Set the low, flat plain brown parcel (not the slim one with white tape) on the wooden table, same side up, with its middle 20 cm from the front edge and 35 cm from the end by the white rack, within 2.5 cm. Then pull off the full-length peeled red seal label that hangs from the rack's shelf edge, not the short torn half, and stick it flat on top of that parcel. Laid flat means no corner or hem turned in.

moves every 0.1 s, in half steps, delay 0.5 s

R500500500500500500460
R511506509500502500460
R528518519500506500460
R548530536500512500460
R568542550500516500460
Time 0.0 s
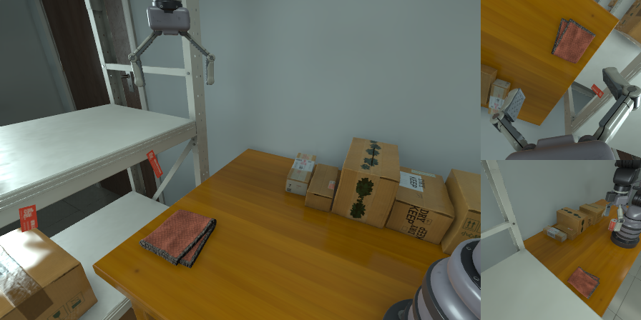C526 R474513343500600499403500475092

R579548559500518500460
R584552562500520500465
R584552562500520500500
R584552562501518498500
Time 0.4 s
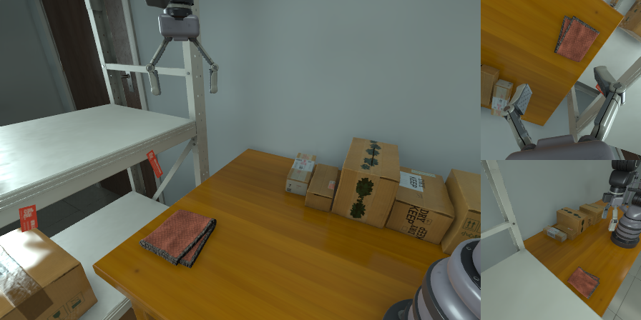C526 R480517347500600499402500479068

R584552562501518498500
R585552560500520500500
R585552560500520500500
R584552562503520499500
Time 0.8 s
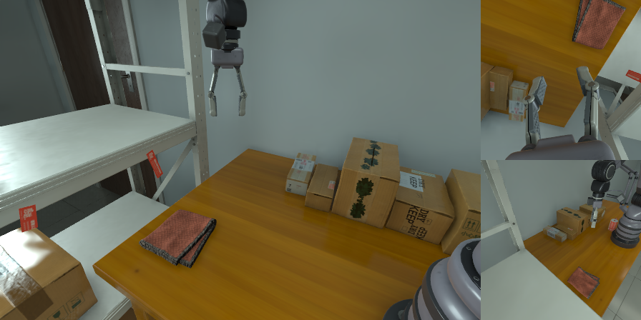C526 R498528360500600499400500494031

R584552562503520499500
R584550562500520500500
R584550562500518500500
R584552562501518498500
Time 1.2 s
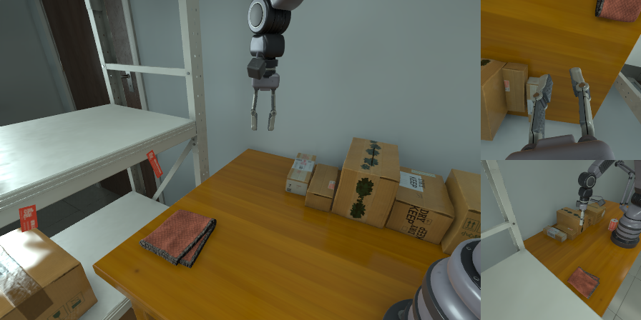C526 R517539374500600499400500508024

R584552562501520498500
R584552562500520500500
R583554559500518500500
R582560554500518500500
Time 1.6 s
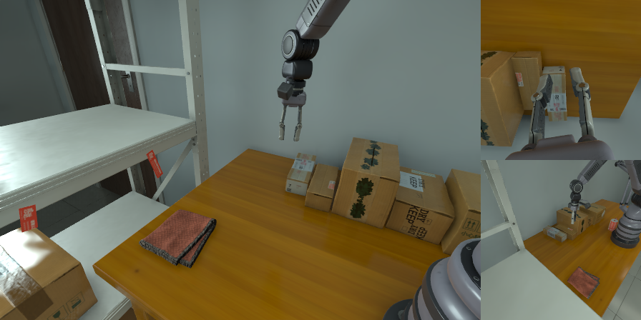C526 R536551387500600500403500523024

R570564539503514499500
R555566521503508499500
R540560508500504500500
R524550498500502500500
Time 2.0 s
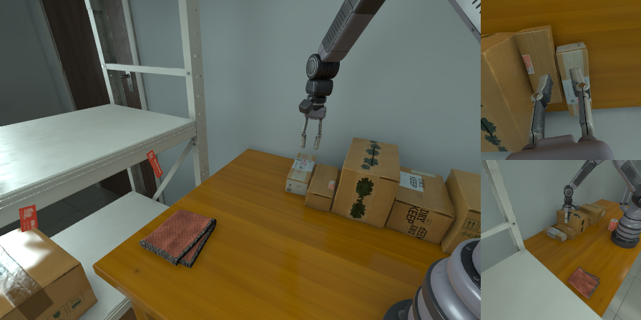C526 R552561399500600499407500536024

R512532496
R505514496
hold
hold
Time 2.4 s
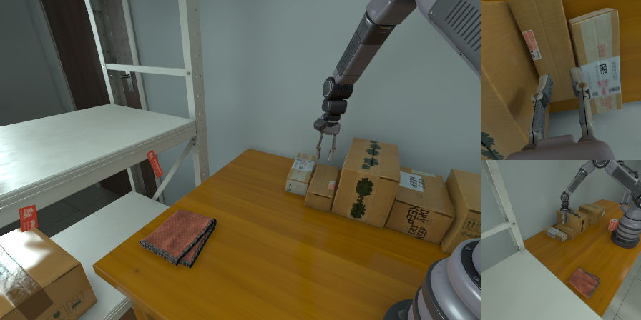C526 R566575406500600500410500544024

R498502499
R497516498
R497532498
R497538498
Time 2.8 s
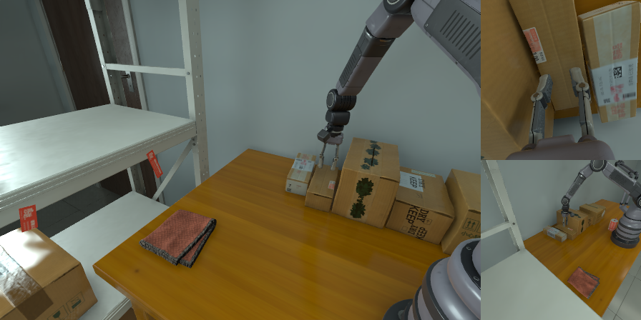C526 R569581406500600500410500544024

R498534499
R500526500
R500518500
R500512500
hold
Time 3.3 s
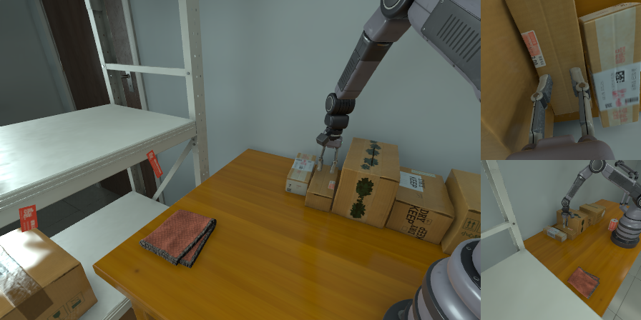C526 R568584405500600500410500544024

hold
R490510478
R480510455
R470510440
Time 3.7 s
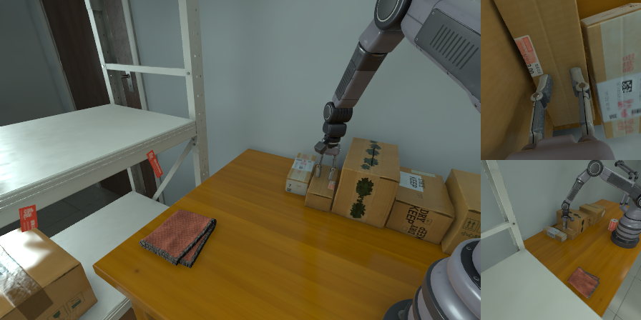C526 R568589405500600500410500544024

R467508434
R467510431
R469510430
R468510429
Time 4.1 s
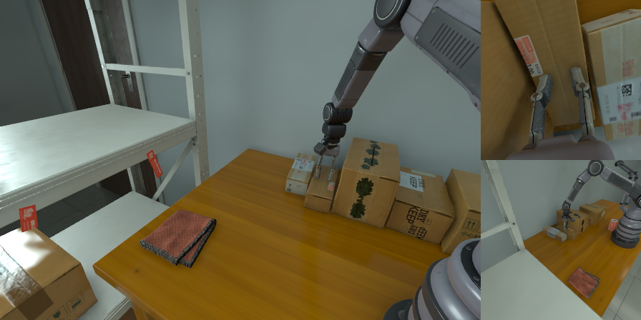C526 R567589402500600500410500544024

R467510431
R472510441
R479510453
R488510469
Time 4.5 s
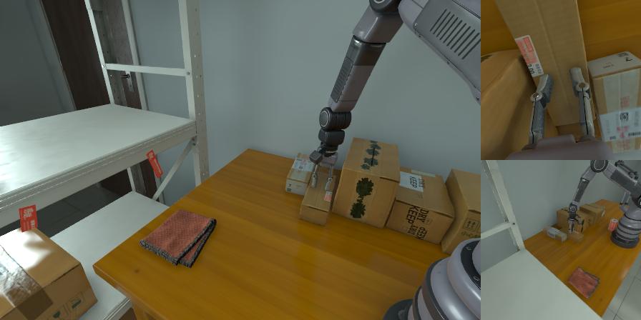C526 R560589389500600500410500544024

hold
hold
hold
R499500495497500501508
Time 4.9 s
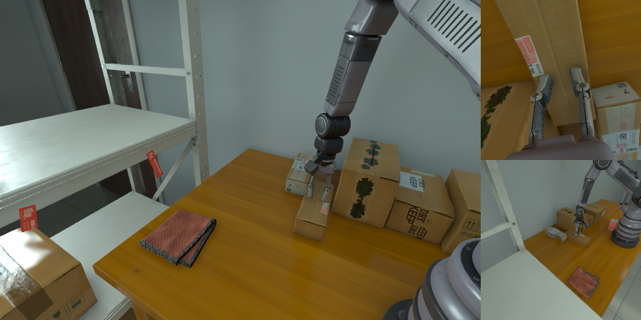C526 R554589376500600500410500544024

R499490495497500501540
R499490497500500500540
R500494500500500500540
R500498500500500500540
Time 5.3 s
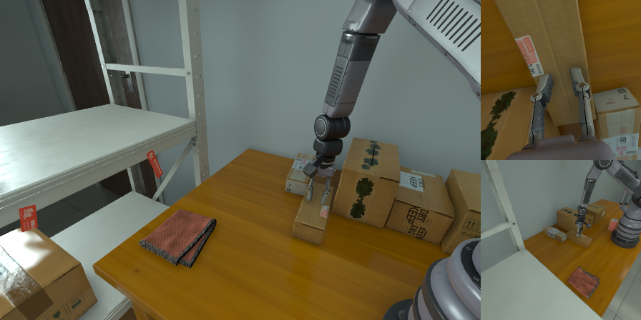C526 R553589374500600501410500544024

R502500501500500500540
R500500500500500500537
hold
hold
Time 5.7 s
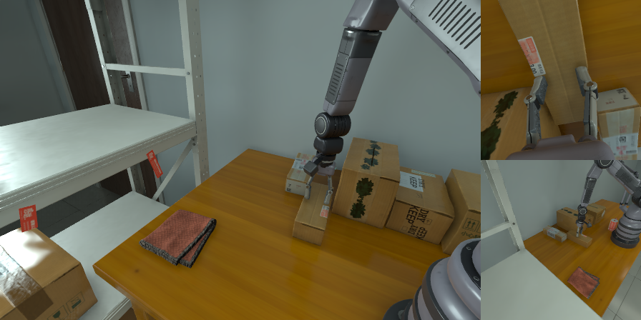C526 R552588374500600500410500544042

hold
hold
R500502500
R501516503
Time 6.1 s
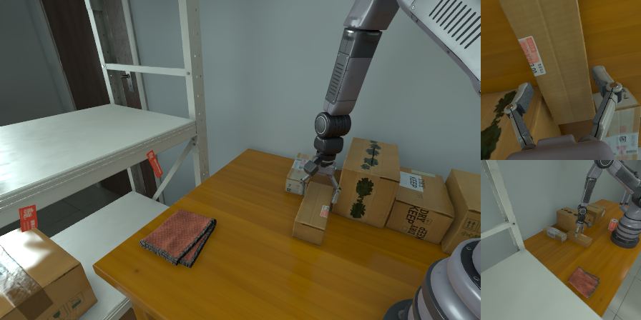C526 R553588374500600500410500544077

R500530504
R498540503
R499542502
R499538502
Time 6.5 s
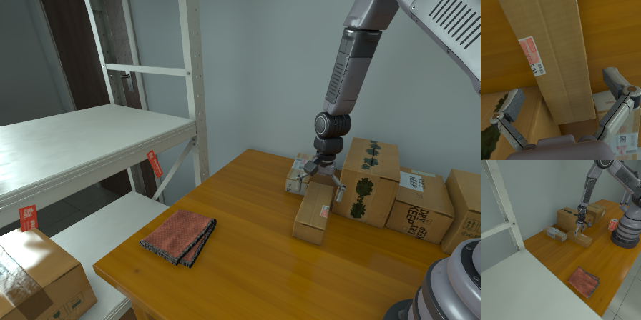C526 R553588374500600500410500544092

R500530500
R500516500
R500506500
hold
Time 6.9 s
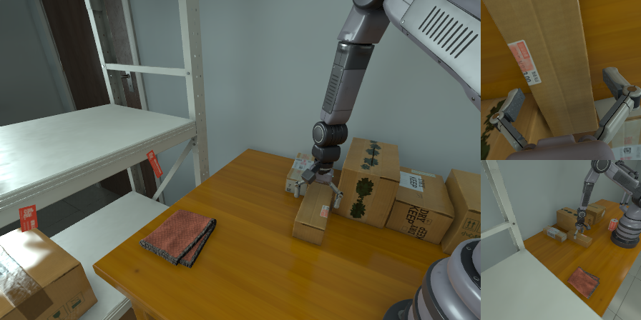C526 R552595374500600500410500544092

R500500500500500500478
hold
hold
hold
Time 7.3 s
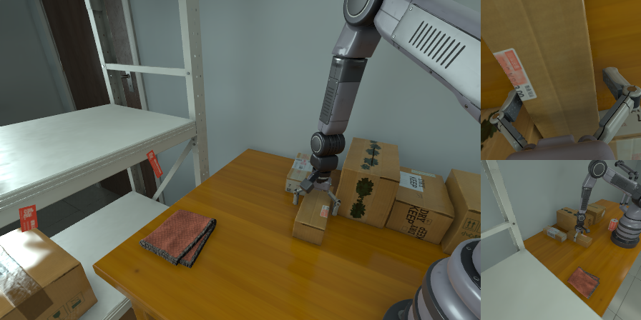C526 R552600374500600500410500544092

hold
hold
hold
R500500500500500500497
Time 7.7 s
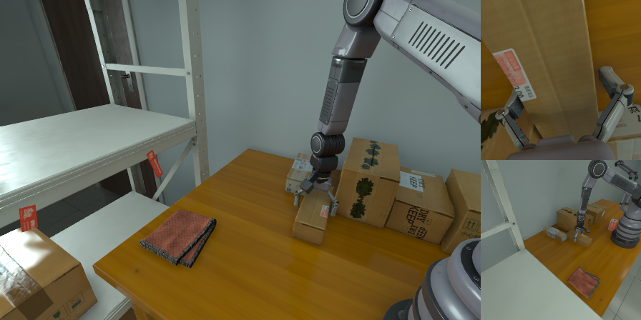C526 R552600374500600500410500544081

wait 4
R497482493
R491466480
R477468453
R463480426
R451488415
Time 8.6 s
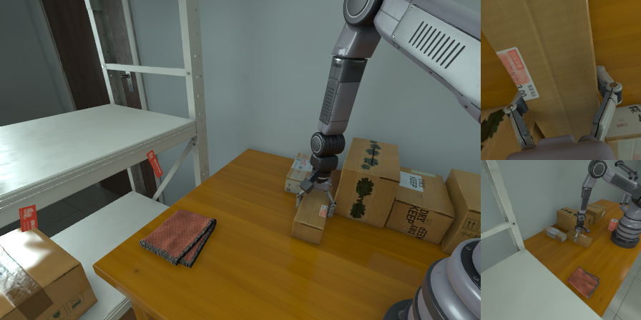C526 R552600374500600500410500544072

R443494417500502500500
R432500422500504500500
R426502430499506502500
R425504434499506502500
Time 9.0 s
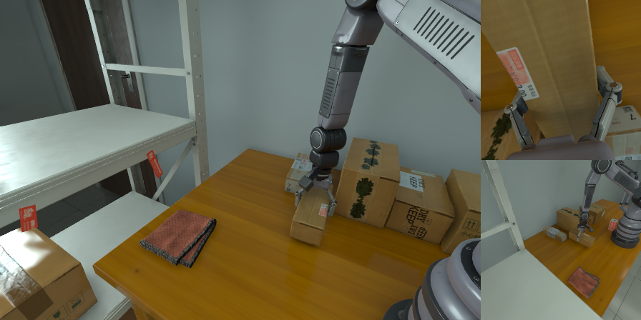C526 R547594365500600500410500544072

R428504438500506500500
R444504450500504500500
R461502465
R480500483499502502500
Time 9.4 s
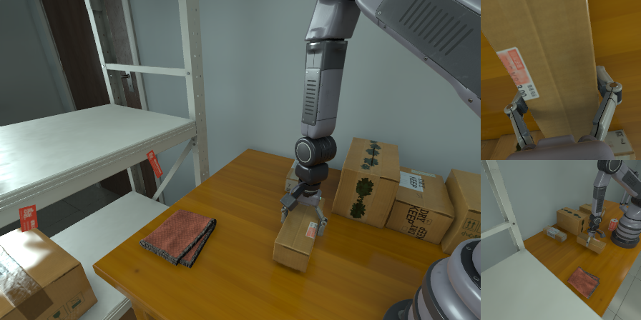C526 R535593349500600500411500546072

hold
R500500500500500500500
hold
hold
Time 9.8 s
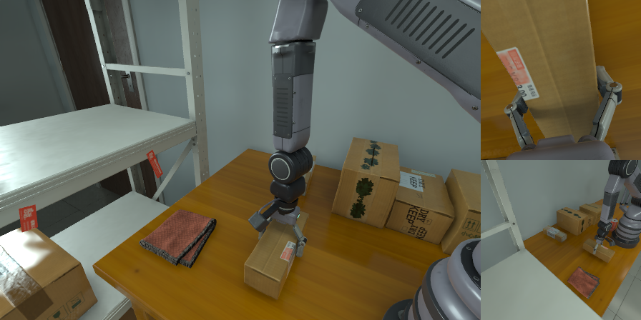C526 R522594337500600500413500549072

R499510502
R499522502
R500526500
R503524499500500500519
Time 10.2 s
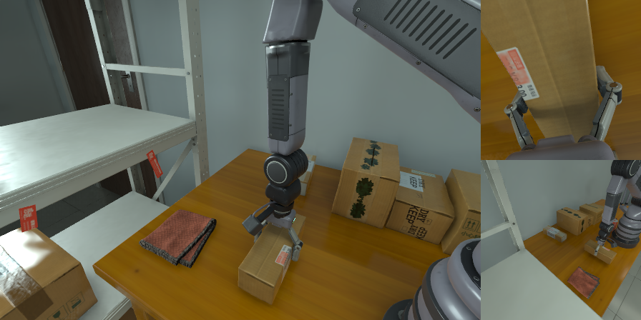C526 R520594336500600500413500550072

R500514500
hold
R500500500
hold
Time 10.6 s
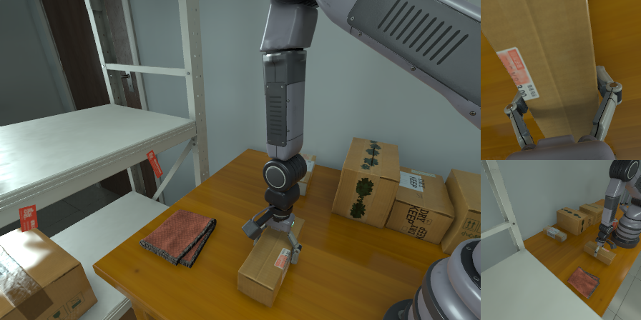C526 R520597336500600500413500550072

hold
hold
hold
R500476500
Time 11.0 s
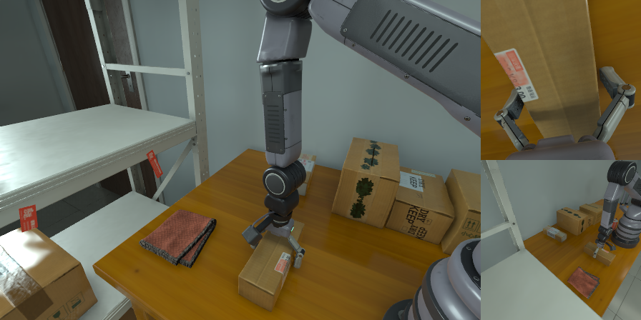C526 R520600336500600500413500550090

R497448501
R489430503498494499500
R473424507496484495500
R437436511492466490500
R408456517488450486460
R403470533497444477460
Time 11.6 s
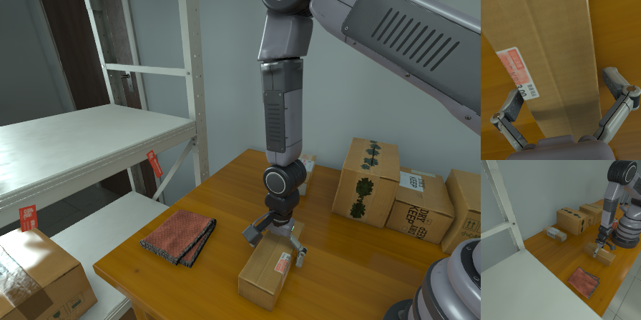C526 R520598336500600500413500550091

R412478550511444469460
R424486573532454470461
R430494589548464475500
R427500594558470481500
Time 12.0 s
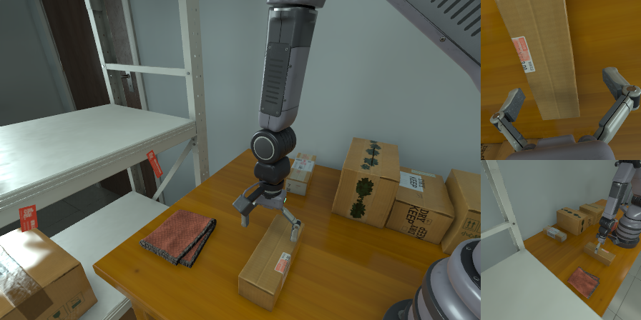C526 R510582338505600496406506533091

R422504591562474490500
R414506581564476501500
R406508572564476510500
R398510558564476517500
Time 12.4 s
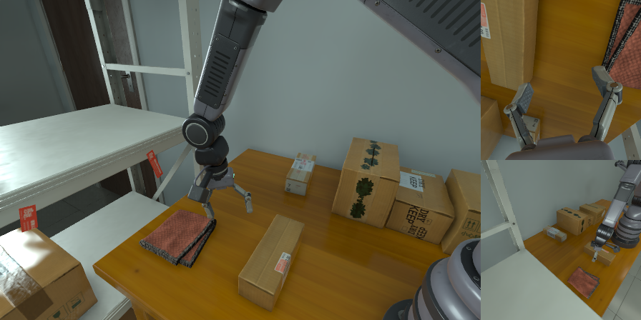C526 R493578349523597510403523500069

R394512548563476524500
R394512532558474528500
R402512520553476529500
R425512513539480524500
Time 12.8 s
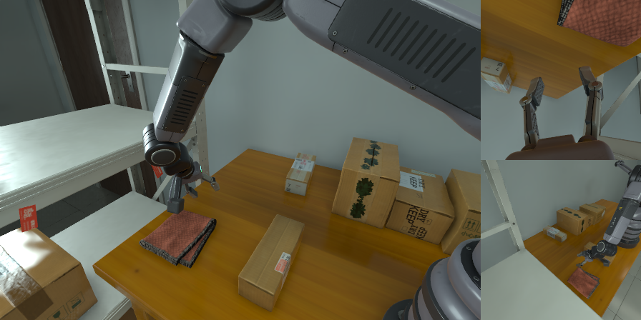C526 R476578368524579556406534493046

R451510508526486515500
R476506504514492508500
R495504501
R502502501500500500500
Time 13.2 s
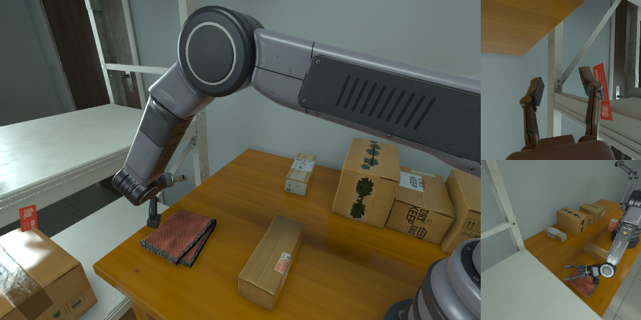C526 R450580379498543590403521488046

hold
R501502503
R500508523
R501512545499502497500
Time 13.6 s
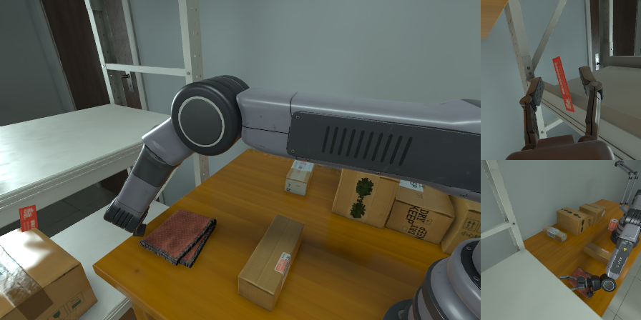C526 R441582381486526596402513482046

R500512551500502496500
R500514551501500498474
R498512546500500500500
R497510536
R498506520
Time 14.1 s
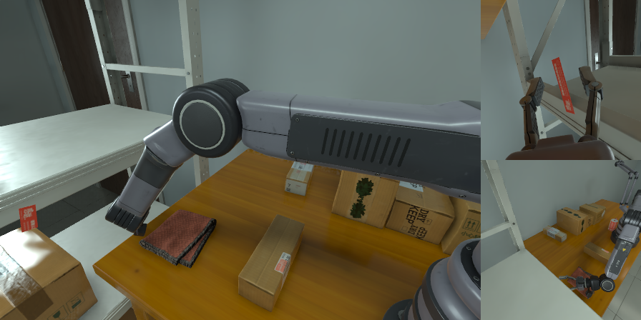C526 R441583385487526596402513483046

hold
hold
R500498500500500500480
hold
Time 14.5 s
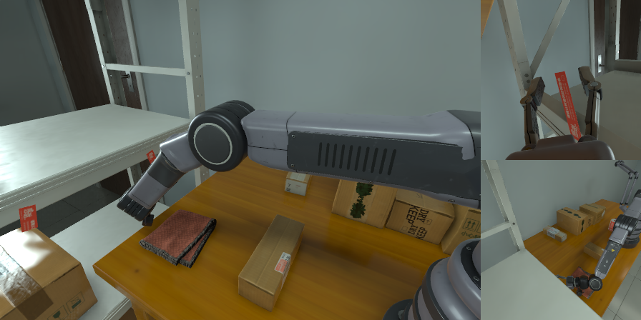C526 R441586395488526596402515484039

hold
hold
hold
hold
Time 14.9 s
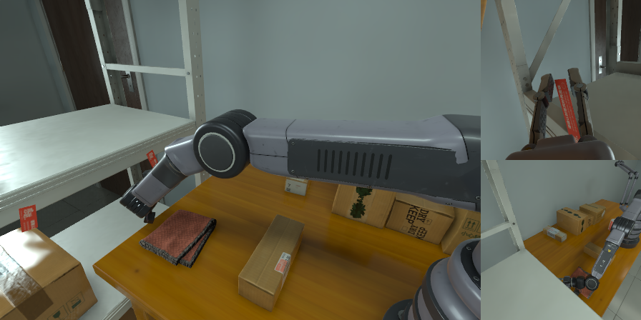C526 R440586397488526596402515483020

hold
hold
hold
hold
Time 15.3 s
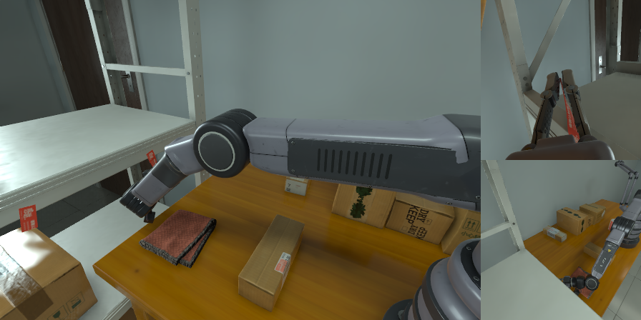C526 R440586397488526596402515484001

R505500496493504489500
R512498491487506476500
R520496486479510464500
R525494485475512457500
R526492483472512453500
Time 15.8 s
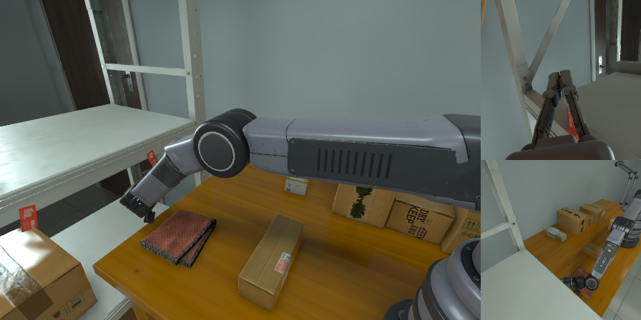C526 R440586397488526596402515484001

R526490480470514452500
R528490480471514450500
R533494480472512453500
R538504479476510462500
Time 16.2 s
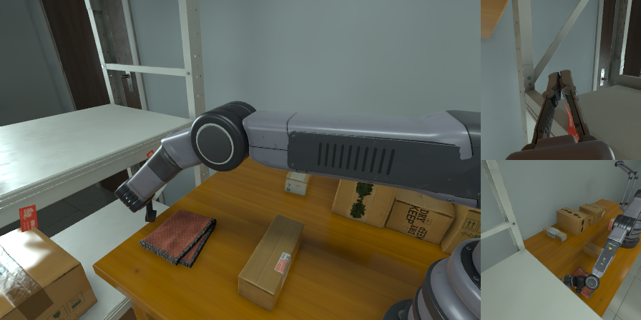C526 R443585395497536593405529486001

R541516478482508471500
R538518483491506480500
R532518486495504490500
R519510492
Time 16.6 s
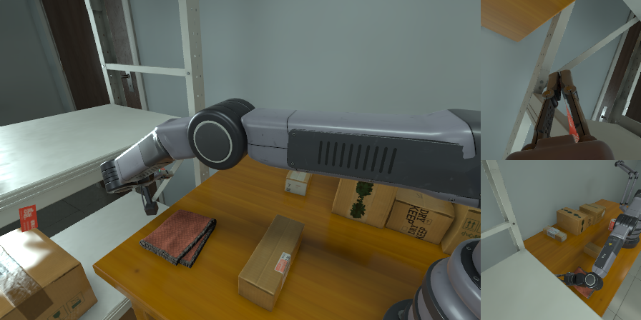C526 R449583391522551583420558485001

hold
hold
hold
hold
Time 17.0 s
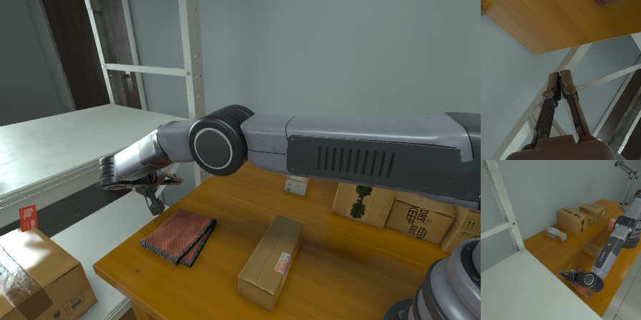C526 R457585386539555574433572481001

hold
R526496492495512497500
R557490483487526495500
R586484470479540492500
R605482458474552489500
R612480446470558487500
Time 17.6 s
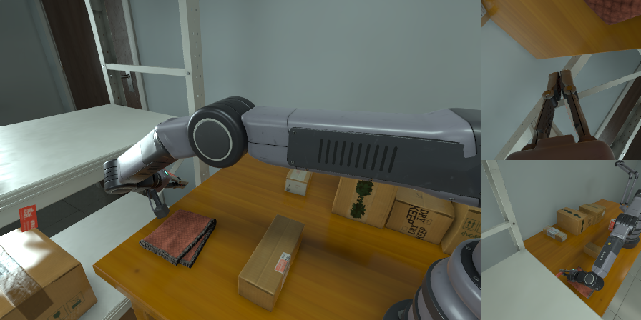C526 R459586385540556573434573481001

R611482436470560484500
R605482425469562482500
R600484415467564478500
R589488406465568477500
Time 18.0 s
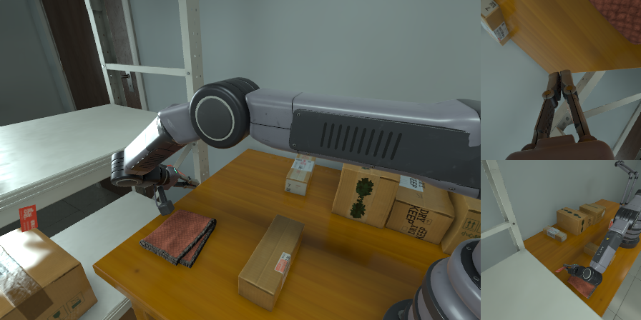C526 R473584380558561555434574487001

R577490402464570474500
R564492401462568470500
R550496404460568469500
R533500415461564472500
